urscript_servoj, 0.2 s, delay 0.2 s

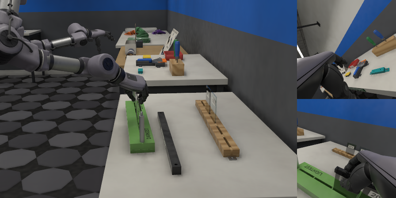R joints -32 34 110 14 -23 51, 377 -391 116, 30 34 -89, 91 -37 17, 11, tips 16 33 124, 22 60 125, 5 58 125, -12 56 121, -30 54 109. L joints 5 2 93 -31 -29 26, 599 334 227, 55 25 -80, -80 -11 -59, 96, tips 15 12 123, 26 -105 124, 5 -106 125, -16 -106 122, -40 -102 103. Torso joints 643. Base. Camera -255 -1471 472, 51 81 -28, 84 -54 -2
servoj([-0.5599, 0.5913, 1.9113, 0.2413, -0.4026, 0.8913]) # right
rq_move(226) # right
set_thumb([0.016, 0.033, 0.124]) # right
set_index([0.022, 0.060, 0.125]) # right
set_middle([0.005, 0.058, 0.125]) # right
set_ring([-0.012, 0.056, 0.121]) # right
set_little([-0.030, 0.054, 0.109]) # right
servoj([0.0865, 0.0348, 1.6274, -0.5437, -0.5140, 0.4485]) # left
rq_move(0) # left
set_thumb([0.015, 0.012, 0.123]) # left
set_index([0.026, -0.105, 0.124]) # left
set_middle([0.005, -0.106, 0.125]) # left
set_ring([-0.016, -0.106, 0.122]) # left
set_little([-0.040, -0.102, 0.103]) # left
set_torso([0.643])
set_base([0.000, 0.000, 0.0000])

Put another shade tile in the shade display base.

servoj([-0.6018, 0.7461, 2.0296, 0.1505, -0.4758, 1.1554]) # right
rq_move(192) # right
set_thumb([0.016, 0.027, 0.124]) # right
set_index([0.023, 0.066, 0.125]) # right
set_middle([0.005, 0.065, 0.125]) # right
set_ring([-0.012, 0.066, 0.121]) # right
set_little([-0.032, 0.067, 0.110]) # right
servoj([0.0878, 0.0350, 1.6266, -0.5434, -0.5141, 0.4481]) # left
